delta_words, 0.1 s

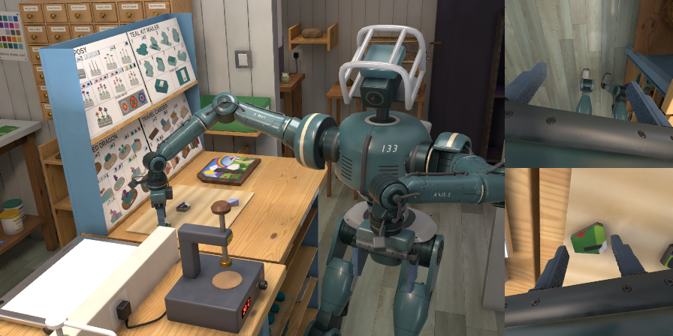R -350 837 1565, 0 100 0, -11 0 99, 59. L 248 676 949, 0 100 0, -82 0 57, 110. Base. Camera 886, -2 39 92, 100 5 0

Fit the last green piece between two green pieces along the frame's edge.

R down 14 B500500500
